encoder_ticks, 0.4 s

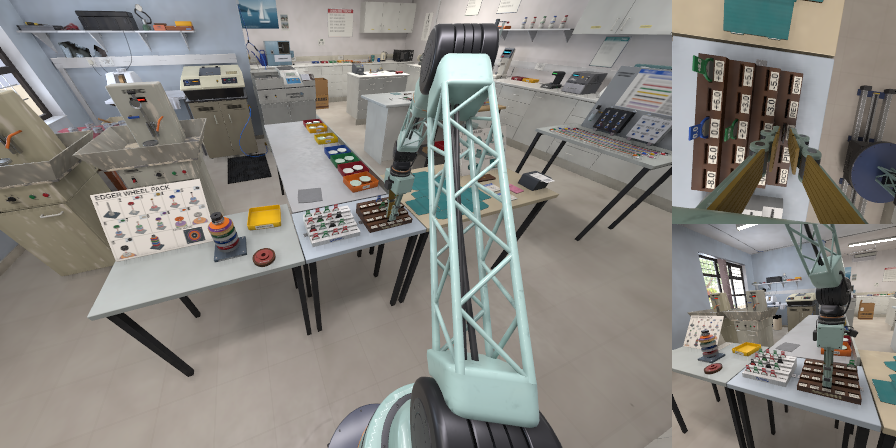R joints 26 52 87 0 40 64, 820 -386 71, 0 0 -100, -100 0 0, 18. Torso joints 148. Camera 60 182 786, 72 -25 -65, -33 -94 0
2344,2642,3043,2048,2508,2778,18,148

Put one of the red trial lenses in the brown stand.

2336,2623,3049,2048,2521,2786,18,148
